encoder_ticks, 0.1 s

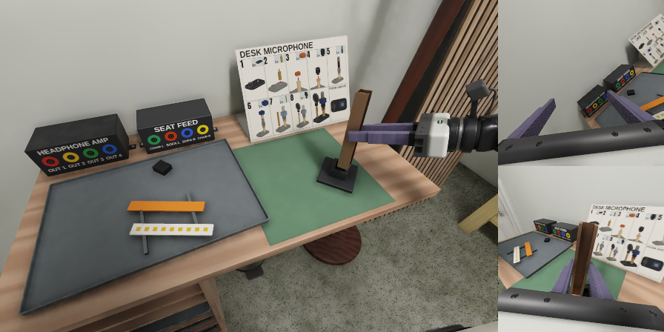R joints 42 93 -61 101 -14 33 -80, 513 -365 157, 67 64 -38, 63 -76 -17, 34. L joints -12 54 58 141 -106 73 -11, 430 389 350, 95 -14 -28, -25 -88 -40, 128. Torso joints 386. Base. Head -13 46. Camera 148 -18 494, 68 -16 -72, -22 -97 0
2530,3108,1351,3196,1893,2423,1138,34,1914,2660,2712,3653,845,2877,1928,128,386,0,0,2048,1900,2572

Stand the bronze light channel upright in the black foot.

2536,3080,1330,3126,1983,2513,959,25,1914,2660,2713,3653,845,2877,1928,128,386,0,0,2048,1902,2572
